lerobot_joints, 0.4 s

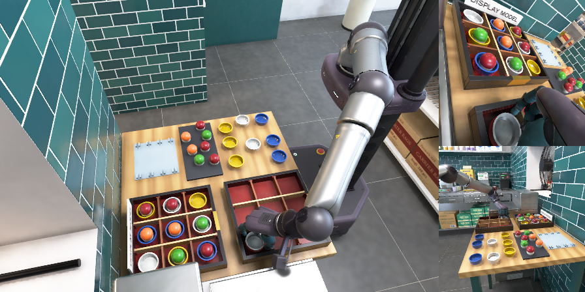R joints -62 81 -19 31 -18 76 105, 518 507 38, -1 0 -100, 76 -65 -1, 39, tips 15 10 124, 15 83 125, 6 44 73, -10 40 65, -21 39 58. Torso joints 679. Base. Camera 659 815 831, -8 -64 -77, -99 13 0
{"j1.pos": -62.3, "j2.pos": 81.0, "j3.pos": -18.8, "j4.pos": 30.8, "j5.pos": -18.0, "j6.pos": 75.6, "j7.pos": 104.7, "grip.pos": 40, "thumb_x.pos": 14.7, "thumb_y.pos": 9.6, "thumb_z.pos": 124.3, "index_x.pos": 14.8, "index_y.pos": 83.2, "index_z.pos": 125.4, "middle_x.pos": 6.3, "middle_y.pos": 43.7, "middle_z.pos": 73.1, "ring_x.pos": -10.0, "ring_y.pos": 40.4, "ring_z.pos": 65.1, "little_x.pos": -21.2, "little_y.pos": 38.9, "little_z.pos": 58.2, "t1.pos": 679.0, "forward.pos": 0.0, "left.pos": 0.0, "turn_left.pos": 0.0}

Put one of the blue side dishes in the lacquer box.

{"j1.pos": -66.2, "j2.pos": 66.0, "j3.pos": -20.2, "j4.pos": 55.4, "j5.pos": -18.9, "j6.pos": 69.0, "j7.pos": 110.0, "grip.pos": 49, "thumb_x.pos": 14.7, "thumb_y.pos": 4.6, "thumb_z.pos": 124.3, "index_x.pos": 14.8, "index_y.pos": 89.2, "index_z.pos": 125.4, "middle_x.pos": 6.3, "middle_y.pos": 43.7, "middle_z.pos": 73.2, "ring_x.pos": -10.0, "ring_y.pos": 40.3, "ring_z.pos": 66.1, "little_x.pos": -21.2, "little_y.pos": 38.9, "little_z.pos": 59.3, "t1.pos": 679.0, "forward.pos": 0.1, "left.pos": 0.0, "turn_left.pos": 0.0}
